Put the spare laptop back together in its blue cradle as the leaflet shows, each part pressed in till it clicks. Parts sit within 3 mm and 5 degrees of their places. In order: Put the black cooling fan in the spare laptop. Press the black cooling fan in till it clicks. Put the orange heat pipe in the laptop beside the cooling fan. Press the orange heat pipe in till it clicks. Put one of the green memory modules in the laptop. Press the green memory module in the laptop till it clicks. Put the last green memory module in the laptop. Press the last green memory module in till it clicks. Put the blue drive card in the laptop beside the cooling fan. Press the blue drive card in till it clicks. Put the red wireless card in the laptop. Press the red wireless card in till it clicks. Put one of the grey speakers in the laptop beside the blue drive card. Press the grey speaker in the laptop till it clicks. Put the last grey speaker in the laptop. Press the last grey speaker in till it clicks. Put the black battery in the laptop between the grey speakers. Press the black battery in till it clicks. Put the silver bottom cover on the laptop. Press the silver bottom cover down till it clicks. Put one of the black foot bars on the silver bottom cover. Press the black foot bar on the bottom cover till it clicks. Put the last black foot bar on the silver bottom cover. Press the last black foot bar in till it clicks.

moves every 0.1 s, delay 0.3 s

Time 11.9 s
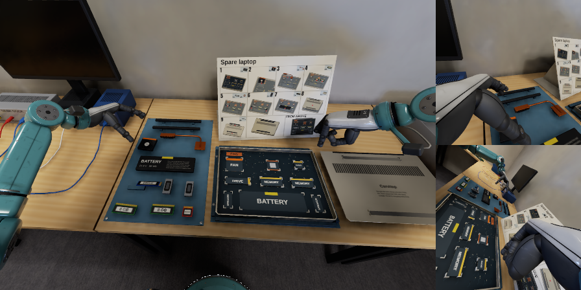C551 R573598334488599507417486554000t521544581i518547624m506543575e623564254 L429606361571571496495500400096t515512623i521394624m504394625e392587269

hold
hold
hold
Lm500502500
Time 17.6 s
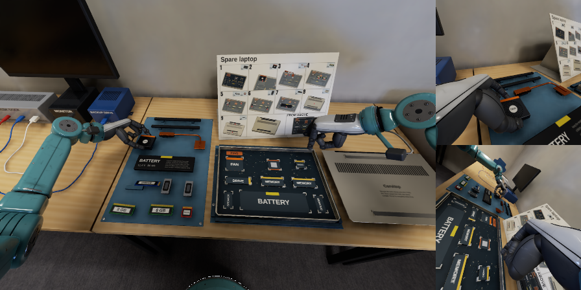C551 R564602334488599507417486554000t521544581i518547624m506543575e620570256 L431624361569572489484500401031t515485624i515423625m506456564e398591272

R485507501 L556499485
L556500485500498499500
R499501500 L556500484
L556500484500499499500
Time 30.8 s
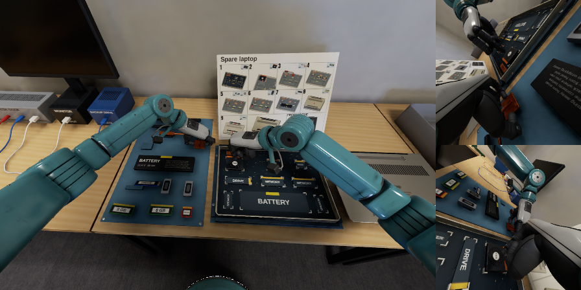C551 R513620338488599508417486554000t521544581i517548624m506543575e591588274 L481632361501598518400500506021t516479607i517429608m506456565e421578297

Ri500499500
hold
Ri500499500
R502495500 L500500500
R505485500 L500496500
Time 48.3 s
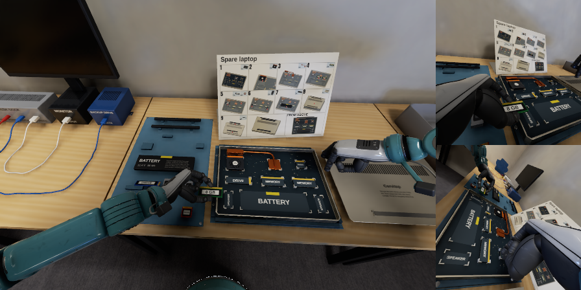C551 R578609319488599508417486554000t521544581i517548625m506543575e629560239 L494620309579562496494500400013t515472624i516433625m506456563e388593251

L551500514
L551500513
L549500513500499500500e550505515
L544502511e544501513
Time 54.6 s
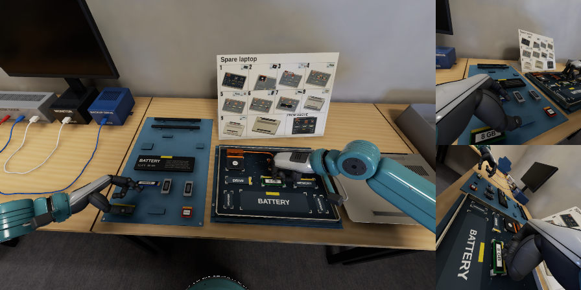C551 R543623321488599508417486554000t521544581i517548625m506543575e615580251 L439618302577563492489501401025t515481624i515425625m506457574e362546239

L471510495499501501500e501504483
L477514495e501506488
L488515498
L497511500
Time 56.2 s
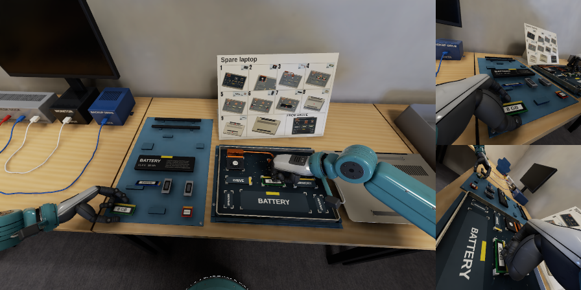C551 R543625321487599510417483554000t521544581i518545623m506543575e615581251 L427629300577564491488500401025t515481624i515425625m506457574e363552234

Ri499506502 Lt500496500i500504500
Lt500496500
Lt500496500i500504500
Ri499508503 Lt500497500i500504500
Ri499504502 Lt500497500i500504500
Ri499508502 Lt500497500i500504500
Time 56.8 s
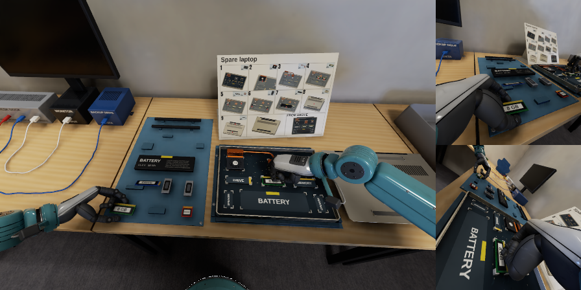C551 R543625321486599510417483554000t521544581i518546623m506543575e616581250 L427629300577564491488500401020t515478624i515428625m506457574e363552234

Ri499505501 Lt500497500i500504500
Lt500499500i500502500
Ri498509503 Lt500493498i501508498m500500498
Ri499503502 Lt501487496i502513496m500500497
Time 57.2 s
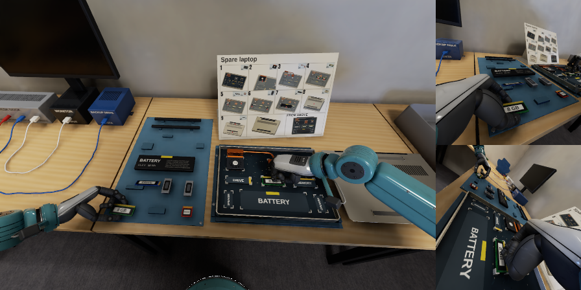C551 R543625321486599510417483554000t521544581i518546624m506543575e616581250 L427629300577564491488500401016t515475624i515432625m506457574e363552234

Ri499507503 Lt501485496i502514496m500500497
R504519497i500501500 Lt501485496i502515496m500500497
R502505498i500502500 Lm500500497
R501489499i500502501 Li502514496m500500497
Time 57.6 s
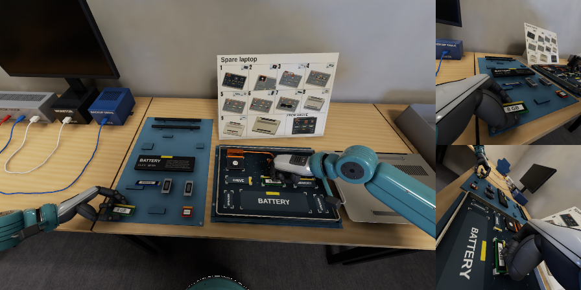C551 R543625321486599510417483554000t521544581i518546623m506543575e616581250 L427629300577564491488500401014t515474624i515434625m506457572e363552234

R499485500i501496499 Lm500500497
R499488501i500499500
Ri500499500 Lm500500497
hold
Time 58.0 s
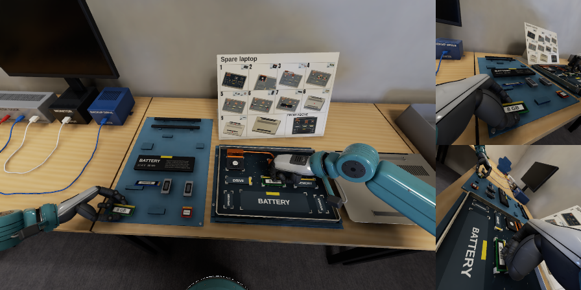C551 R543624320488599507417486554000t521544581i517548624m506543575e616580250 L427629299577564490488500401013t515474624i515434625m507456569e362552233

R500499500 L500500500m500500497
R503490500 L500497500
R508480500i500501500 L500493500
R523478499 L503486500m500499499
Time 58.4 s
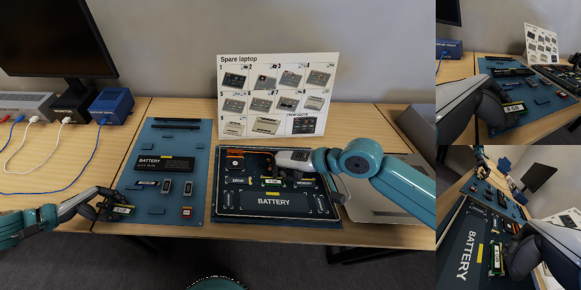C551 R543621320488599508417486554000t521544581i518547624m506543575e616580251 L427629299576564490488500401013t515474624i516434625m507456565e362552234

R538483498i499500500 L508480501
R543490498i500501501 L518481502
R541495498 L527487504
R537498499 L531492505
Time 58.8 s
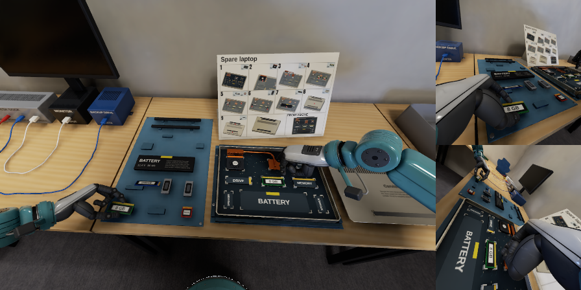C551 R549613320489599508417486554000t521544581i518547624m506543575e619575250 L428625300576564491488500401014t515474624i516434625m507456563e362549233

R531498499 L527496504
R524499499 L522498503
R520499499 L519500503
R519500499 L519500503500499500500
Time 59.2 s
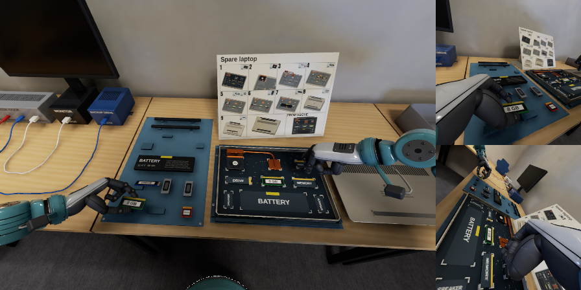C551 R566611319488599508417486554000t521544581i518548625m506543575e626566242 L439620301576564490488500401014t515474624i516434625m507456563e362547237

R520499499 L519500504
R521499499 L520500503
R525499499 L524500504
R529499499 L529500504500499500500e506516517
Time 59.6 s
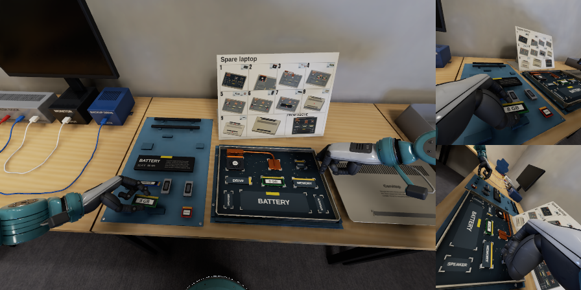C551 R575610319488599508417486554000t521544581i518548625m506543575e628561239 L447620302576564491489500401014t515474624i516434625m507456563e363551241

R532499498 L532500505
R536499498 L538500506
R541498498 L547500506
R539498499 L554500507500499500500
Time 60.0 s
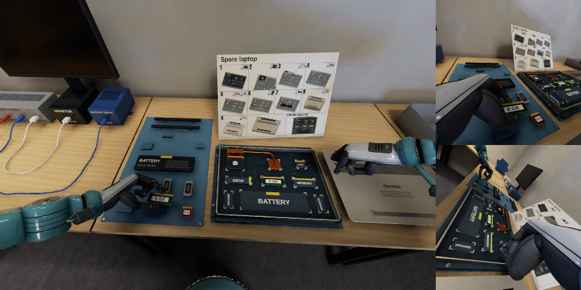C551 R586610318488599508417486554000t521544581i518548625m506543575e630557236 L458620304577564492490500401014t515474624i516434625m507456563e364557246

R531498499 L556500508
R519499499 L555500509500498500500e537541528
L554500509e541537528
L555500508t503485497e545534526
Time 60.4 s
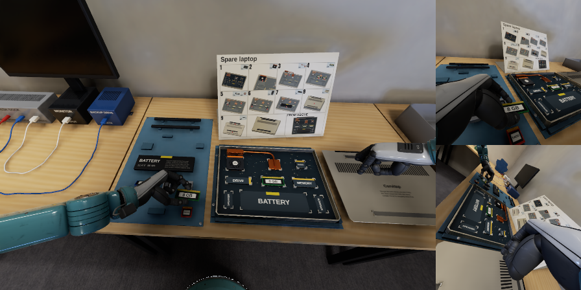C551 R601609317488599508417486554000t521544581i518548625m506543575e631553234 L478620306577564492490500400014t515474624i516434625m507456563e372571256

L555500508501499500500e549530524
L555499508e552526521
L555500508500498500500e554522519
L555500508e555518517
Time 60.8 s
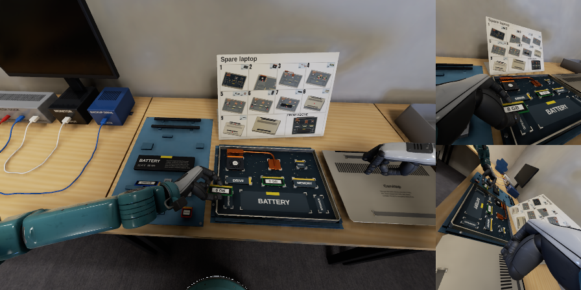C551 R605609317488599508417486554000t521544581i518548625m506543575e631552233 L501620310577564493492500400014t516474624i516434625m507456563e389587267

L555500508t500485496e555513514
L555499508500499500500e556509511
L555499508500498500500e556505509
L555500508e556501507
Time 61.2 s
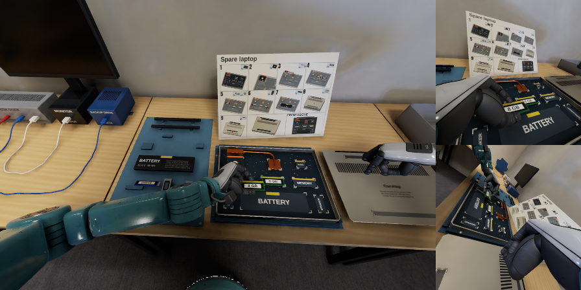C551 R605609317488599507417486554000t521544581i518548625m506543575e631552233 L525620313577564495494500400014t517474624i516434625m507456563e412597276

L554500509e555497504
L550501508500499499500e550491506
L544503506500498499500e542485511
L532507505e530484512
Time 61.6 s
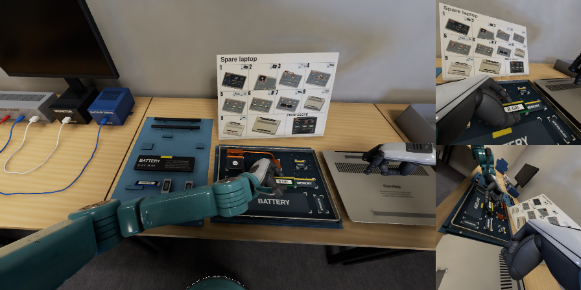C551 R605609317488599508417486554000t521544581i518548625m506543575e631552233 L548620316577564496495500400014t516473624i516434625m507456563e436599280

L517511503e517488509
L506510502e507493505
L501505501
hold
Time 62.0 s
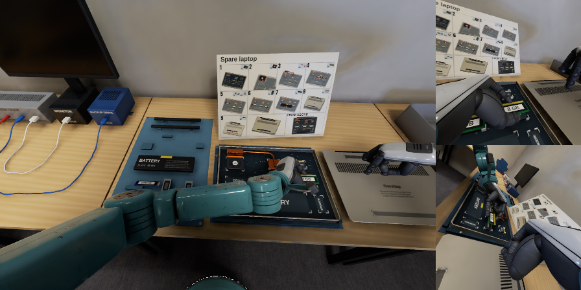C551 R605609317488599508417486554000t521544581i518548625m506543575e631552233 L565622319577563497497499400014t516473624i516434625m507456563e454594283

hold
L500501500
L500504500501502500500
L499507500501503501500e498496505
L499508500501502501500e498495507
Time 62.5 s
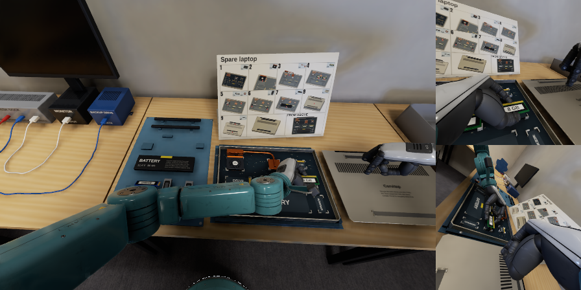C551 R605609317488599508417486554000t521544581i518548625m506543575e631552233 L566624319577563497497500400014t516473624i516434625m507456563e456592284

L499507500e499496505
L500505500e500498502
Lt500489497i501511497
L500501500t500496499i500504499
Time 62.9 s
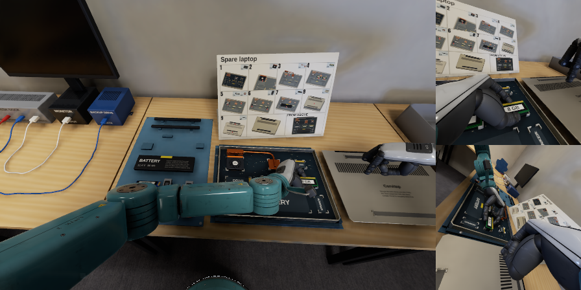C551 R605609317488599508417486554000t521544581i518548625m506543575e631552233 L566626319577564496494501400014t516473624i516434625m507456563e455591286

Lt500501500i500499500
Lt500501500
Lt500502500i501498500
Lt500502500i500498500
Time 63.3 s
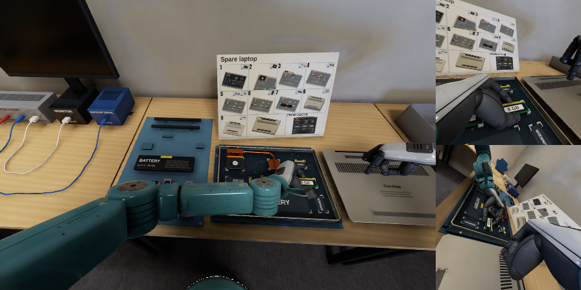C551 R605609317488599508417486554000t521544581i518548625m506543575e631552233 L565627319577564496494501400014t516474624i515434625m507456563e455590286

L500500500t500505500i500495500m500500502
Lt499506500m500501506
Lt499506500m500502507
Lm500501507
Lt498503500i500499500m500500505
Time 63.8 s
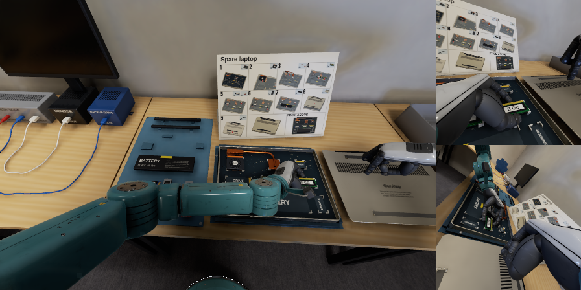C551 R605609317488599508417486554000t521544581i518548625m506543575e631552233 L565627319577564496494501400021t516478624i515429625m507456564e455590286

Lt498503500m500499504
hold
hold
Lt498504501
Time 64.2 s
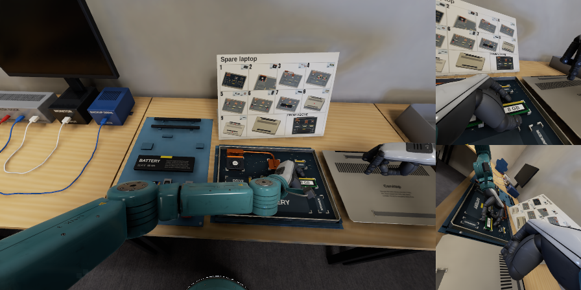C551 R605609317488599508417486554000t521544581i518548625m506543575e631552233 L565627319577564496494501400023t516479624i515426625m507457572e455590286

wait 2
L500496499t498506500i500499500
R499500500 L499490498
R493500500 L494481498t498507500i500499500
R485500501 L487477500t500498500i500503500
R475500501 L472481501500500503500t501494500i500505500e473491513
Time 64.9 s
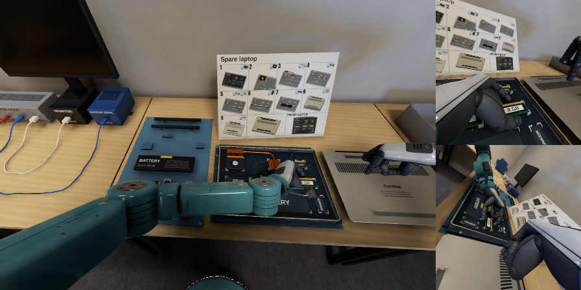C551 R605609317488599508417486554000t521544581i518548625m506543575e631552233 L565626319577564496494501400025t515481624i515426625m507456574e455590286

R466500502 L458488501499500506500e462490515
R457501502 L450494501499501508500t501494500i500504500e457489513
R452504502 L447498501499501510500t501495500i500503500e456488511
R452510502 L447499501499501511500t501496500e457486508
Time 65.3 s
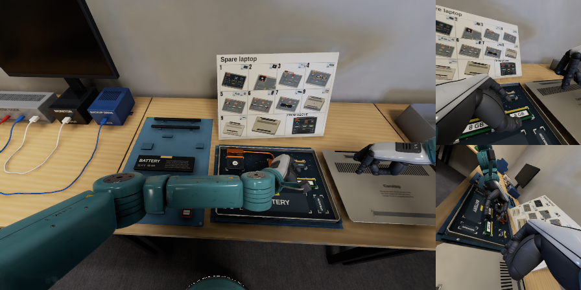C551 R597609317489599508417486554000t521544581i518548625m506543575e631553234 L557618319575566496494501400024t514481624i515429625m507456574e448588290

R456517502 L447499500499500511500t500496499i500505499e458485506
R465523502e491521511 L446500501499500511500t501487497i502514497m500500498e458483504
R475525501 L446500501498501511500t500497500i500502500m499500500e458482501
R485522501 L446500501498501511500t500502501i499495501e459481498
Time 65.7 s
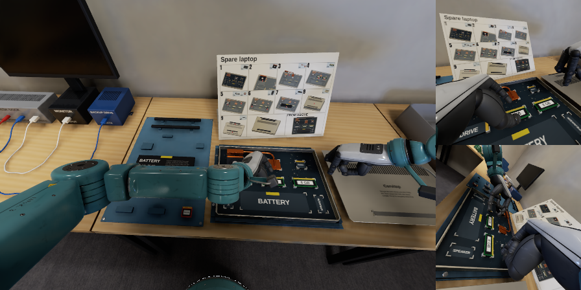C551 R578612318489599507417486554000t521544581i518548625m506543575e629559237 L535617319565576495493499400016t515476624i515432625m507456574e431583295

R492517500 L447500501499500511500e460480496
R497509500 L447500501499500511500m500500501e461479493
L447499501499501511500e462478491
R500500500 L447500500498501511500e463478488
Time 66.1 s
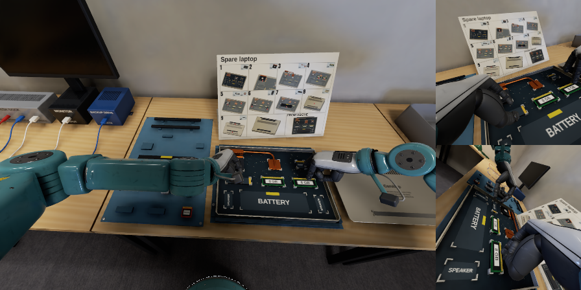C551 R568621319488599507417486554000t521544581i518548625m506543575e626567241 L512617319553585493493496400011t515472624i516435625m506456574e413576295

R500500500 L447500500498500510500e465479485
L447499501499500510500e467478483
L447500501499500511500
L448500501499501511500
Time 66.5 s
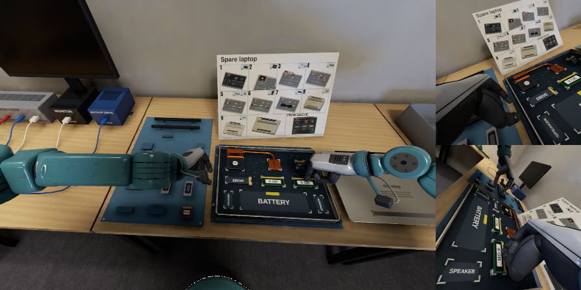C551 R568623319488599508417486554000t521544581i518548625m506543575e625569241 L489618320539592492494494400014t515474624i515432625m506456574e397568291

L448500501498501511500
L448500501498500511500
L449501501499500511500
L456505501499500510500
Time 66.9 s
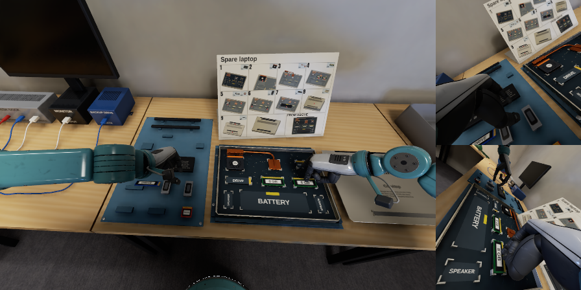C551 R568623319488599508417486554000t521544581i518548625m506543575e625569241 L466618320525596491494492401014t515474624i515432625m506456574e383559283

L465510500499500509500e490491487
L478514500499500506500
L490514501500500503500
L497510500
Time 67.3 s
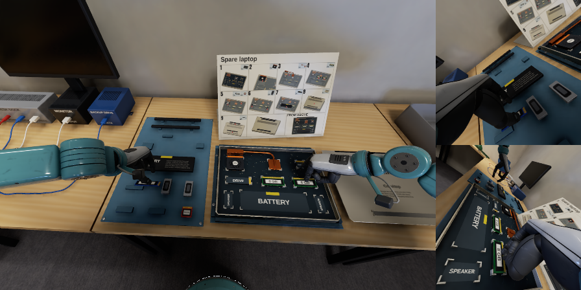C551 R568623319488599508417486554000t521544581i518548625m506543575e625569241 L445619321511599489495489401014t515474624i515432625m506456574e374553273

hold
hold
hold
R500507499 L501507500500501499500
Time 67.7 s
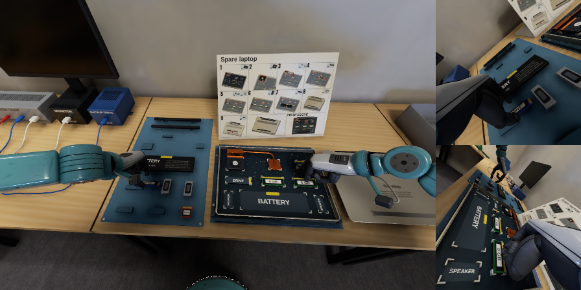C551 R568623319488599508417486554000t521544581i518548625m506543575e625569241 L441624321507599489496489401014t515474624i515432625m506456574e372553271

R501515498 L501513500501501498500
R501518497 L500514500
R503520496 L500509501
R503522495i499501500 L501505501
Ri499502501
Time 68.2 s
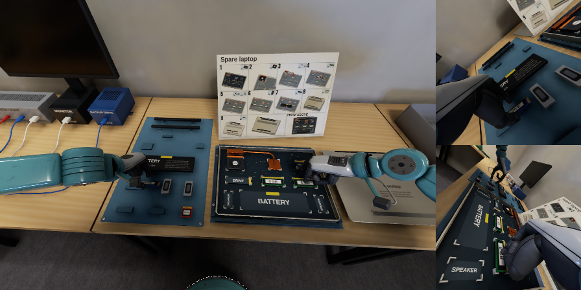C551 R567625319488599508417485554000t521544581i518547624m506543575e625569241 L441626321508599489495490401014t515474624i515432625m506456574e373554271

hold
Lt500496500i500502500
Ri499503501 Lt500494500i500505500
R504520496 Lt500494500
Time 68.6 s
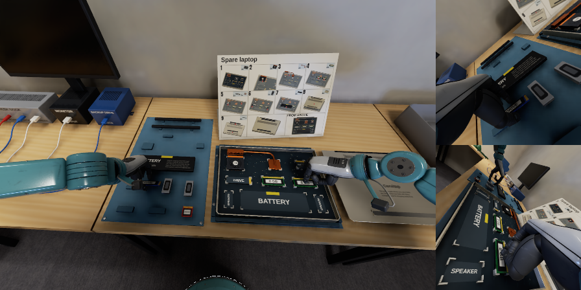C551 R568625320487599510417483554000t521544581i517546624m506543575e625570241 L441629321508599490495490401014t515474624i515432625m506456574e373555272

Ri499504501 Lt500495500i500505500
Lt500495500i501505500
Ri499504501 Lt500498499i500503499
Lt500494498i500506498m500500498
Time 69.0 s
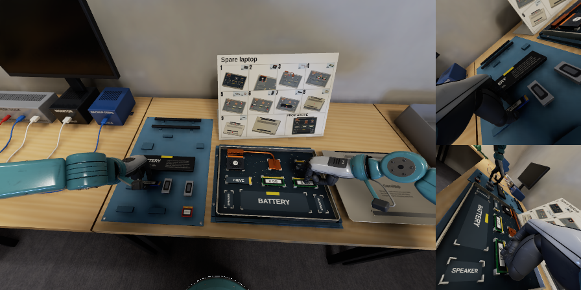C551 R568625319487599510417483554000t521544581i517546624m506543575e625570241 L441629321508599490495490401008t515469625i515436625m506456574e373555272

Lt501493497i501507497m500500497
R503517497 Lt500492498i501506498m500500497
R502502498i499505502 Lt500492498i501507498m500500497
R501487500498500498500 Lt500491498i501508498m500500497
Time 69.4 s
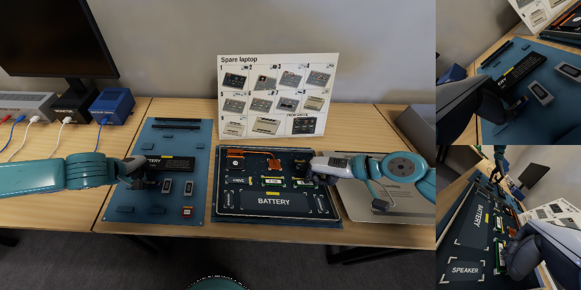C551 R568625319486599510417483554000t521543581i517546624m506543575e625570241 L441629321508599490495490401004t515467624i516439625m506456574e373555272

R499484502i499504501 Lt501490497m500500497
Ri499500500 Lt501489497m500500497
Ri500499500
Ri500499500 Lt501491497i502509497m500500497
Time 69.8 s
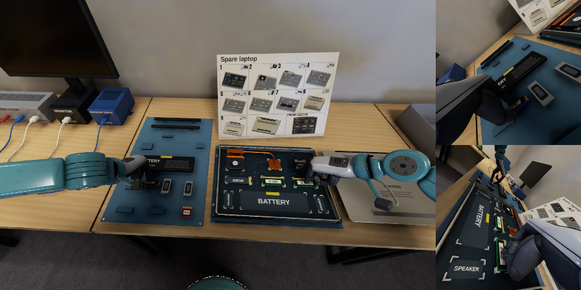C551 R568623318488599507417486554000t521544581i517549625m506543575e625568240 L441628321508599489495490401004t515467624i516441625m506456570e373555271

hold
Ri500499500 L500498500m500500497
L500494500
L500491501t500492498m500499497
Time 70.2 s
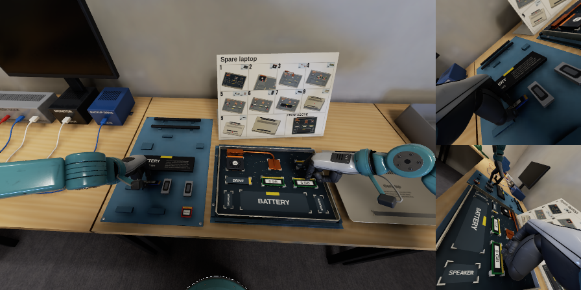C551 R568621319488599508417486554000t521544581i517549625m506543575e626568241 L441628321508599490495490401002t516465624i516440625m506456567e373555271

L500490500
hold
L500498500
hold
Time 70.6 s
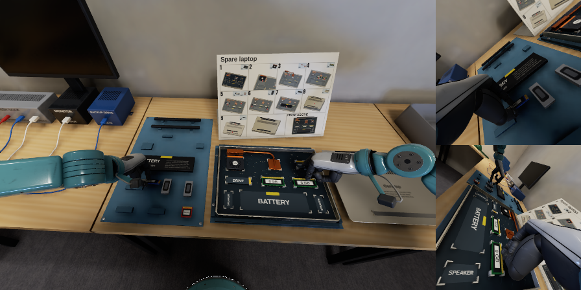C551 R568621319488599508417486554000t521544581i517548624m506543575e626568241 L441626321508599490495490401002t516465624i516439625m506455564e372554271

hold
R497488500 L500497500
R492477500 L501493500
R481473501 L507486500
R471478501 L515483500
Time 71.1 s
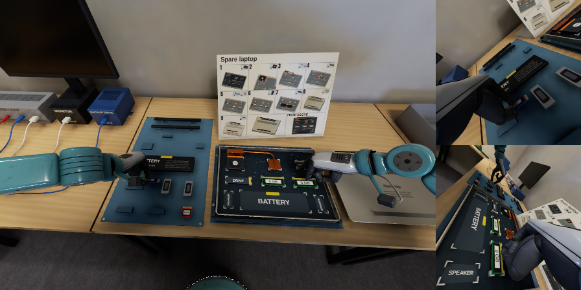C551 R568621319488599508417486554000t521544581i517548624m506543575e626568241 L441625321508599490495490401003t516465624i516439625m506455563e372553271

R470485501 L530487499503501499500
R475491500 L544493499506501499500e523512530
R486496500 L553498498507500498500e534517537
L556500499508500498500
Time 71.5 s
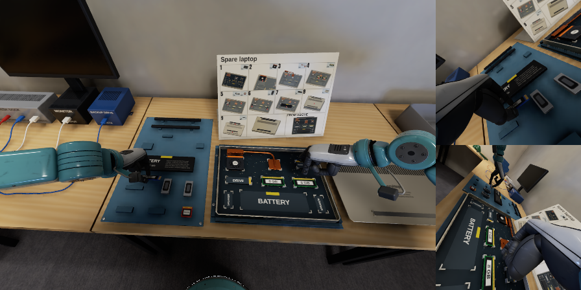C551 R560611319489599508417486554000t521544581i517548624m506543575e625567244 L444620321508599490495490401003t516465624i516439625m506455563e373552272

R500500500 L557500498508501498500
L557500498508501498500
L557500499507500498500e553520528
L557501499507500498500e556517524
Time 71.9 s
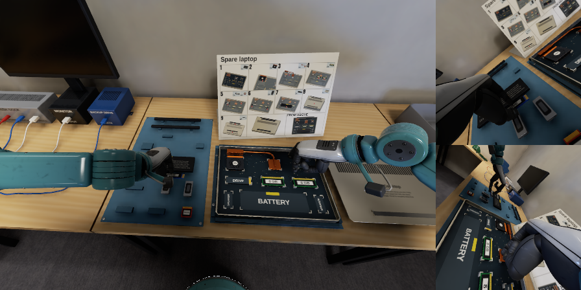C551 R554609319489599508417486554000t521544581i517548624m506543575e623570248 L465618321511599499494500400003t516465624i516439625m506455563e386559286

L557500499508501499500e557516518
L556501498508501499500e556515512
L550502498508500498500e550513507
L541504498507500498500e541511503
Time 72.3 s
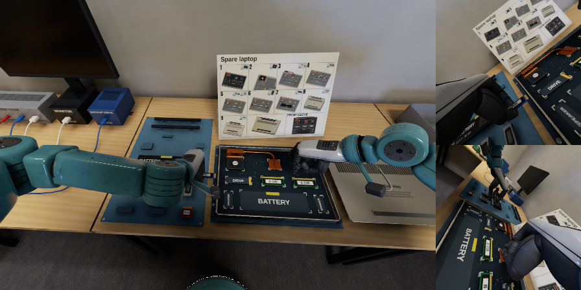C551 R554609319488599508417486554000t521544581i517548624m506543575e623570247 L489618320513599510494511401003t516465624i516439625m506455563e408568297

L527509499506501498500e526510499
L514512499e513508497
L505509499
L501504500501500500500
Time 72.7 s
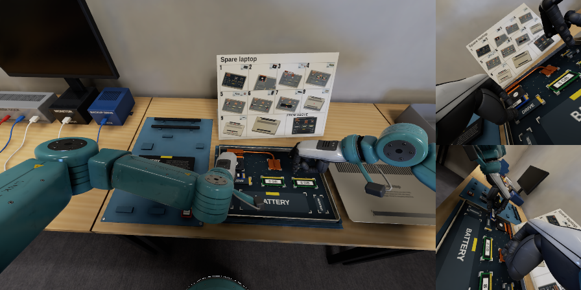C551 R554609319488599508417486554000t521544581i517548624m506543575e623570247 L510619320515597520493522403003t516465624i516439625m506455563e429574301

hold
hold
L499504500
L499508500
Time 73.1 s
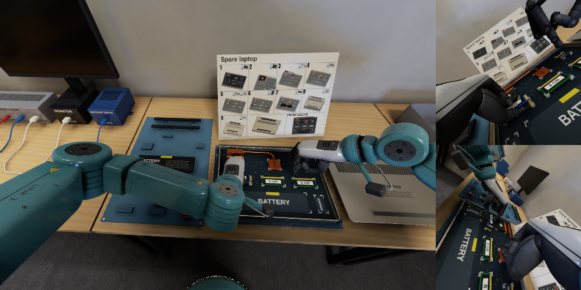C551 R554609319488599508417486554000t521544581i517548624m506543575e623570247 L514622320516596524493525403003t516465624i516439625m506455563e433576300

L500509500
L500506500
L500504500
Lt500495498i501508497
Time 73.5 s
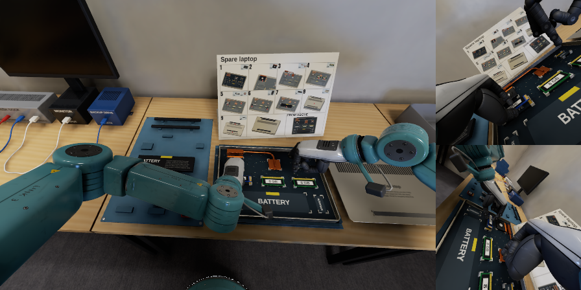C551 R554609319488599508417486554000t521544581i517548624m506543575e623570247 L514624320516596524493525403003t516465624i516439625m506455563e432577299

Lt500498499i500503499
Lt500500499i500499500
Lt500501500i500498500
Lt500502500i500497500
